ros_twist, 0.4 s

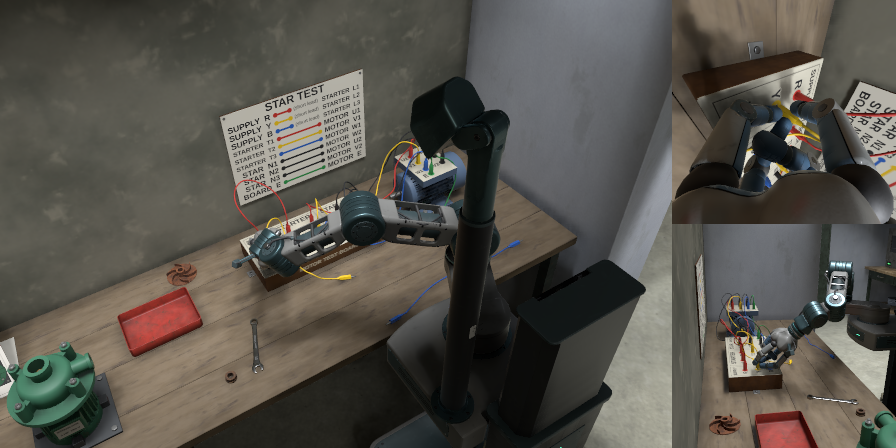R 633 274 851, 67 -23 -70, 43 -65 62, 0, tips 0 -17 157, 25 0 161, 0 -24 98, 1 0 150. Base. Camera -532 624 2006, 67 -32 -67, -49 -87 -7

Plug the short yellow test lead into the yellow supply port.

twist: {linear: {x: -0.002, y: 0.000, z: -0.004}, angular: {x: 0.00, y: 0.00, z: 0.14}}
gripper: {position: 0.000}
thumb: {thumb_x: 0.000, thumb_y: 0.005, thumb_z: 0.004}
index: {index_x: 0.000, index_y: 0.000, index_z: 0.000}
middle: {middle_x: 0.000, middle_y: 0.000, middle_z: 0.000}
ring: {ring_x: 0.000, ring_y: 0.000, ring_z: 0.000}
cmd_vel: {linear: {x: 0.000, y: 0.000}, angular: {z: 0.000}}
